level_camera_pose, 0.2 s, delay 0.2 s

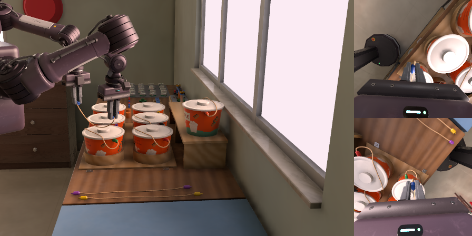R -233 414 1442, -9 99 10, -76 0 -65, 12. L -419 415 1658, 0 100 0, 76 0 65, 12. Base. Camera 644, 1 28 96, 100 -2 0
R442603611491599510424500435012 L395604665500600500576500565012 B500500500

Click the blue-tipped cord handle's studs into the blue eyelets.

R442603610491599510424500435008 L395604664500600500576500565008 B566581501
